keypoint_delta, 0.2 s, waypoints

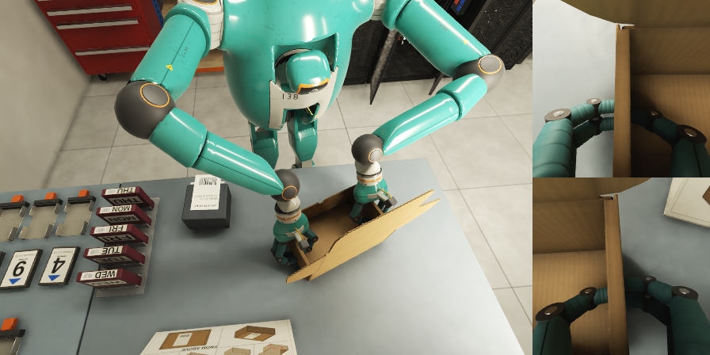R 59 697 184, 15 89 -43, -91 -4 -41, 8, tips 0 -16 128, 12 9 130, -12 9 131. L 278 696 285, 24 89 -39, -91 7 -40, 8, tips 0 16 130, 12 -10 131, -12 -8 130. Base. Camera 717, -3 85 53, 100 3 0

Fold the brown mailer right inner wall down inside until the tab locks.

R500492501510500503491499495t500492500i500509499m500509499 L501492502487499493507499501t500508501i500491500m500491500
